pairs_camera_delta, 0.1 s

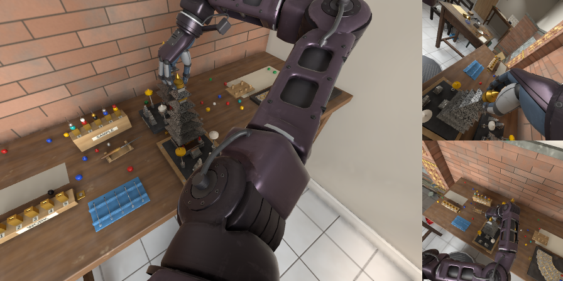R -84 -150 486, 0 66 75, -82 43 -38, 20, tips 13 22 104, 20 56 106, 5 54 106, -8 34 55, -18 33 50. Base. Head -75 49. Camera 1329, 0 -66 -75

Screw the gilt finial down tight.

position x=+1 y=+0 z=+0 rotation rx=+0.0 ry=-2.2 rz=-2.4 grip=-15 thumb thumb_x=+0 thumb_y=+1 thumb_z=+0 index index_x=+0 index_y=-5 index_z=-1 middle middle_x=+0 middle_y=-1 middle_z=+0 little little_x=+0 little_y=+0 little_z=+0 | base forward=+0 left=+0 turn_left=+0.0
